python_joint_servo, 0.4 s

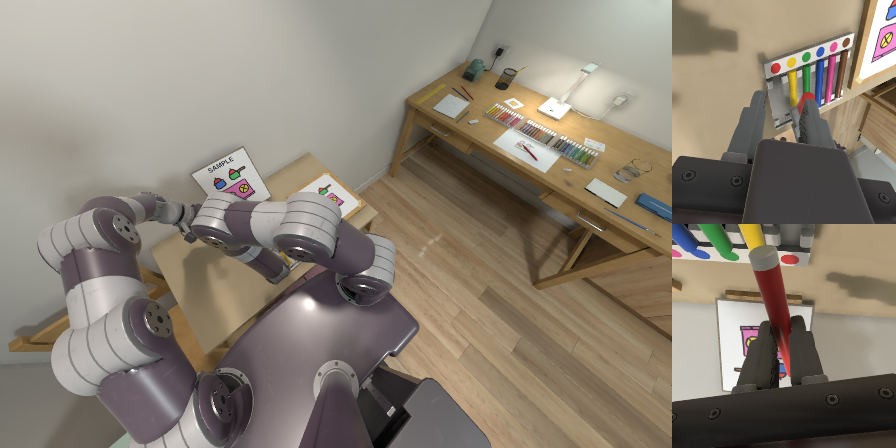R joints -38 43 47 104 38 -64 -6, 430 -59 104, 81 -7 -59, -8 97 -23, 16. L joints -9 54 17 65 -143 -56 147, 521 7 175, -17 -47 -86, -27 -82 50, 34. Torso joints 783. Base. Camera -8 -43 860, 36 -32 -88, -66 -75 0
right.servo_j([-0.657, 0.757, 0.812, 1.807, 0.655, -1.124, -0.112])
right.gripper.move(0.016)
left.servo_j([-0.153, 0.934, 0.299, 1.140, -2.504, -0.978, 2.559])
left.gripper.move(0.034)
torso.move(0.783)
base.move(0.000, 0.000, 0.000)

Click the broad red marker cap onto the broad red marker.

right.servo_j([-0.533, 0.675, 0.683, 1.863, 0.494, -0.509, -0.078])
right.gripper.move(0.000)
left.servo_j([-0.073, 0.972, 0.306, 1.123, -2.489, -0.940, 2.554])
